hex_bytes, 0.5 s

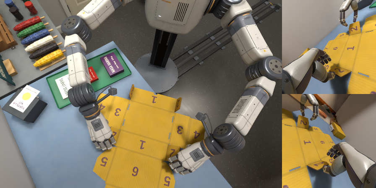R -101 651 57, 10 97 -20, 45 -22 -87, 38, tips 17 21 124, 21 74 125, 4 75 125, -13 75 122, -27 77 109. L 179 652 -23, -19 97 -12, 84 22 50, 39, tips 15 -20 124, 21 -74 125, 3 -74 126, -13 -75 121, -27 -77 109. Base. Camera 1537, 5 93 36, 100 -5 0

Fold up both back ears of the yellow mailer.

65664E8558008008009F47A57958158008008008008008008008008008008008006419AB857800800800A397B485680F800800800800800800800800800800800800800800800
